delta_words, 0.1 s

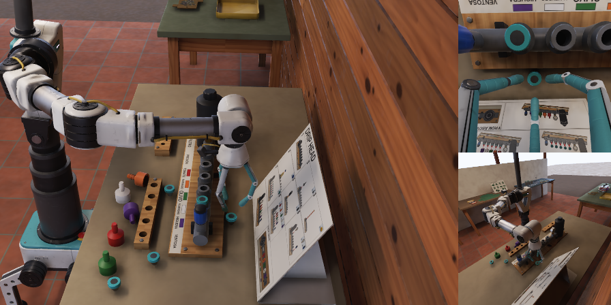R 26 945 1132, -1 100 0, 53 0 85, 43, tips 0 -28 200, 24 14 199, -24 14 199. Base. Camera 1024, 1 56 83, 100 -2 0

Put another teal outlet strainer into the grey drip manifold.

R right 2 down 14 tipaway 0 close 1t500500500i500500500m500500500 B500500500
